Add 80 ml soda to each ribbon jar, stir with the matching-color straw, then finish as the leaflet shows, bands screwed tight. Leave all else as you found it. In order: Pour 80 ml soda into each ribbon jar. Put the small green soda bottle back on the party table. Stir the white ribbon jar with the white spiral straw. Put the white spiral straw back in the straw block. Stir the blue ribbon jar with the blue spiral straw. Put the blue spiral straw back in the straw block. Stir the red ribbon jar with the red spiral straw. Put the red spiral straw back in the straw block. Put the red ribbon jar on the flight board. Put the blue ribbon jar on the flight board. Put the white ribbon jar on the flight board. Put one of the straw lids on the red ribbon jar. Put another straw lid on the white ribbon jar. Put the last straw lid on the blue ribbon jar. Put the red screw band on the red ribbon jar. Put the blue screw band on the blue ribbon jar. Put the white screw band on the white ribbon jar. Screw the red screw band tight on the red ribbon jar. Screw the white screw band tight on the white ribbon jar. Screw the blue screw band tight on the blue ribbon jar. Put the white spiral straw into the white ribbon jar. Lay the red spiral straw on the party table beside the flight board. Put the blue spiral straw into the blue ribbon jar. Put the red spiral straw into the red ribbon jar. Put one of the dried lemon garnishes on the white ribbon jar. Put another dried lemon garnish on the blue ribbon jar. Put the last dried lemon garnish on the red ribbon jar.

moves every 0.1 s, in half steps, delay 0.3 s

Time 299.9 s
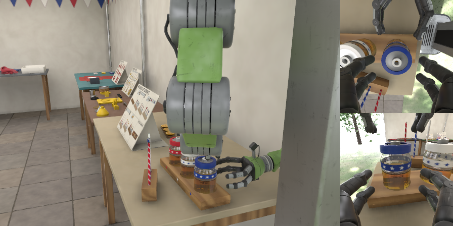C515 R542617487404511475475500597088t518448647i518552647m482552647r482448646e604575437 L526592482500600500536500407080t519548646i518453647m482452646r482548646e514553414

R475502496 L498518504
R462504491 L499520502499498497500
R452506488 L499518502
R452506488 L499512502500500500500
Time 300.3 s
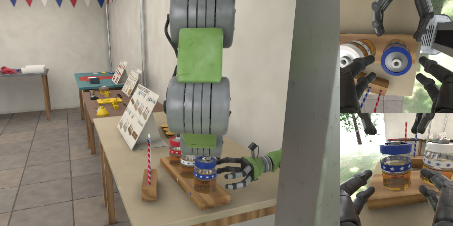C515 R541617486404511475474500597088t518448647i518552647m482552647r482448646e604575437 L526594482500600500536500407080t519548646i518453647m482452646r482548646e514554413

R457504491
R467502494
R479502498
hold
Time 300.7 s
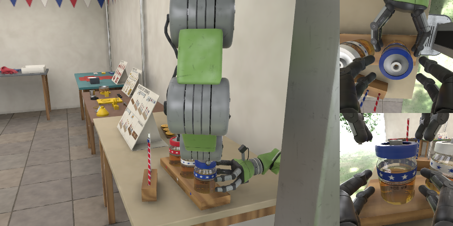C515 R531618483404511474474500597088t518448647i518552647m482552647r482448646e604575436 L526597482500600500537500407080t519548646i518453647m482452646r482548646e514556413

hold
hold
Rt500505500i500495500m500496500r500506500 L500508504t500495500i500505500m500505500r500495500
L500516504
